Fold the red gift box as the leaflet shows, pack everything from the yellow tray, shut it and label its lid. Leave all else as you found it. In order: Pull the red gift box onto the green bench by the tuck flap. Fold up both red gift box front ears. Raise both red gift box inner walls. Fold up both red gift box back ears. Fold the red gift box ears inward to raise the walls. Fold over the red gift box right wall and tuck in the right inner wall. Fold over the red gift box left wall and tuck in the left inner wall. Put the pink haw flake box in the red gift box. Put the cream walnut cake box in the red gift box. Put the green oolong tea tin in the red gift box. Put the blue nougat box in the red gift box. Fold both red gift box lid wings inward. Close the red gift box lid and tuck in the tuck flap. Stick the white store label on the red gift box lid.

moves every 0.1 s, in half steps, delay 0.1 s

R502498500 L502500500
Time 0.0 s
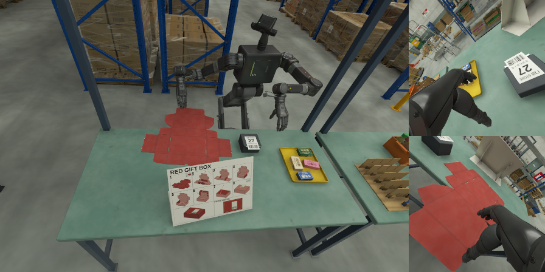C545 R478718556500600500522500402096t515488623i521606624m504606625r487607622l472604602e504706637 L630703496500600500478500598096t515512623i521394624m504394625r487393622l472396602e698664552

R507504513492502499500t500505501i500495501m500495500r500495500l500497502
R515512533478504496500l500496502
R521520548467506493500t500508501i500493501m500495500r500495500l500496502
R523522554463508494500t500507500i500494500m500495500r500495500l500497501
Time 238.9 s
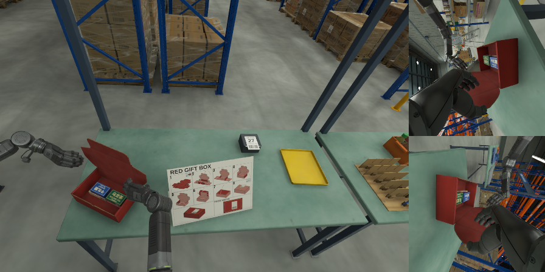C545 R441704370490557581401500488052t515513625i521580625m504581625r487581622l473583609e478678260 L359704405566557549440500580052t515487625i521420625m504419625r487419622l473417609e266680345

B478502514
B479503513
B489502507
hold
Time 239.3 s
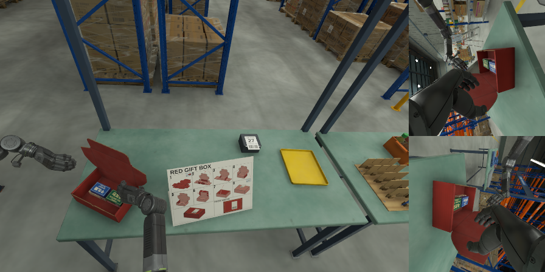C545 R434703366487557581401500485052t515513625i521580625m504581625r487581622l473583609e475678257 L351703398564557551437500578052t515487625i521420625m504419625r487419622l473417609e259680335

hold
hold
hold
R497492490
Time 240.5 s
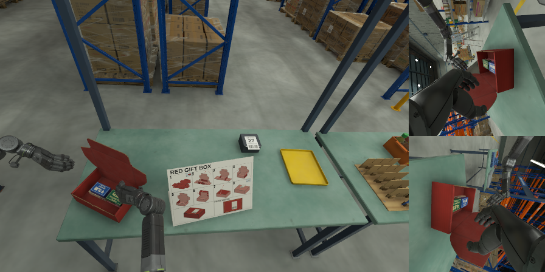C545 R435703368488557581401500485052t515513625i521580625m504581625r487581622l473583609e474678259 L352704401564557551438500578052t515487625i521420625m504419625r487419622l473417609e263680336

R527502570t500503500i500498500m500497500r500497500l500498500 L567500568t500497500i500502500m500503500r500503500l500502500
R498498538500504498500t500506499i500497500m500498500 L539498532502496502500t500494500i500503500m500501500l500503500
R480494502500510498500t500502500i500498500m500498500r500498500l500497500 L513494491502490502500t500498500i500502500m500502500r500502500l500502500
R471492473502520498500t500501500r500496500l500496500e520492462 L494494464502482500500t500499500i500501500l500504500e434518486
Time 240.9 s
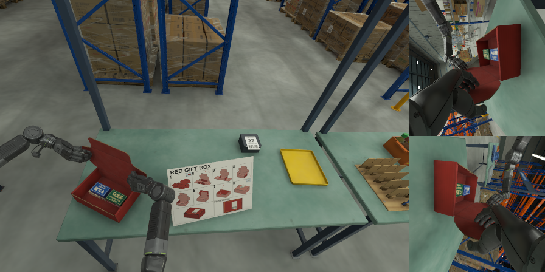C545 R442704381490558581401500488048t515516625i521578625m504579625r488579622l473581609e469679270 L366704414565558549440500580048t515484625i521421625m504421625r487421622l473419609e285676343

R468494465502526500500t500508499i500496500m500497500r500494500l500494500e526488453 L492494455500474500500t500492499i500505500m500503500r500501500l500506500
R467496467500528500500t501519497i500491499m500495499 L497496454500470500500t501490498i500505499
R463498473500528500500t502528493i499487497m500493498r500496499 L506498455500472500500t501489498i500505499m500503499l500504500
R456498480502528500500t502526493i499489497m500494498r500496499 L514498454500472498500t500489498i500505499m500504499r500501500l500503500
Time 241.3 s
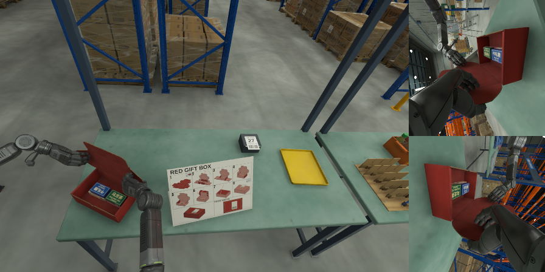C545 R437704375505557582400501505041t516519624i521574625m504576625r488575622l473575609e474676262 L365703407556558560427499569041t515481624i521426625m504424625r488422622l473425609e271679340

R448496485502528502500t502521494i500489498m500492499r500496499l500497500 L523496451502472498500t500489499r500502500
R443494494502528502500t501513496i500492499m500493499l500493500 L534494454502472498500t500489499i500504500m500503500l500502500
R444490503502526500500t501513496i500493499m500493499r500498500l500492500 L540490462502474498500t500488498i500504500m500503500r500502500l500502500
R461488508504520500500t501512495i500494499m500494499r500498500l500493500 L532490477502480498500t500489498i500505500m500504500r500502500l500503500
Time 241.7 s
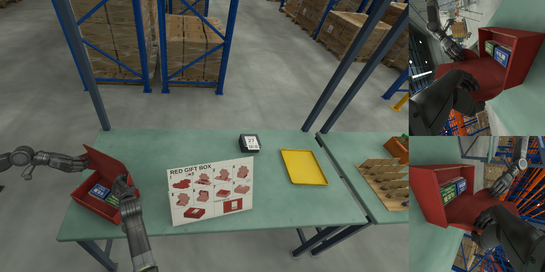C545 R429703372521557580403500525007t517541620i521559622m504566623r488570621l473572609e475673259 L368703398543557570415500552029t516474623i521431624m504427624r488424622l473428609e263677338

R481490508504512500500t500511496i500495499m500495500l500495500e491510515 L517492490502490498500t500488497i500506499m500505500r500502500l500504500e507486505
Rt500512496i500494499m500496500r500498500l500496500 L506494495502496500500t500487497i500506499m500505500r500502500l500504500
R494494501t500512495i500493498m500497500l500496500 Lt500487496i500506498m500505499r500502500l500504500
Rt500513495i500491498m500496500l500496500 Lt500488496i500505499m500505499r500503500l500504500
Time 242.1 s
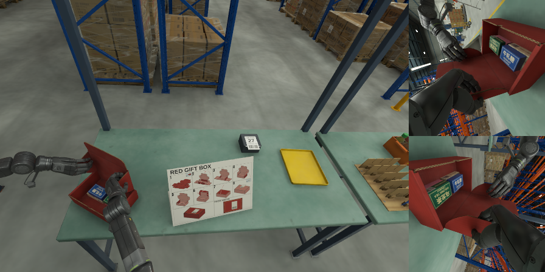C545 R425702374529555578406500535000t518543620i521557623m504560623r488568621l473564609e474675263 L373702396537556574410500544015t516465622i521438624m504433624r488426622l473432609e264674339

Rt499512495r500499500 Lt500489496i500505499m500505499l500504500
R498498498r500499500l500497500 L498498498500500500500t500490497r500503499
Rt499513495i499490497m500498500l499497500 Lt500490497i500504499m500503500r500503499l500503500
Rm500497500r500499500 Lt501489496i499506499m500503500
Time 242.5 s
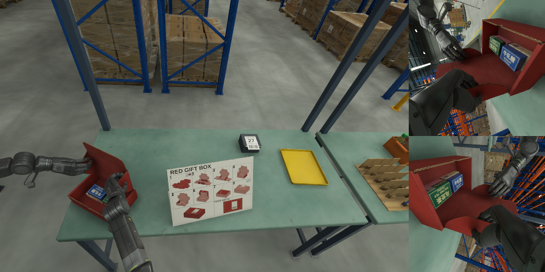C545 R424702373529555578406500534000t518543621i521557624m504556623r488566621l473560609e474675262 L372702395536556575410500544002t517458620i521443623m504439623r488429621l473436609e264674339

Rt500515494i499490496l500498500 Lt501488495i499508498m500504499l500503500
Rt500516493i499489496r500499500l500498500 Lt501486494i499509497m500504499r500502500l500503500
L502496500i500509497l500503500
R498496504500502500500t500518492i500488495m500497499r500499500 L506494501502498500500t501485493i500510496m500503499
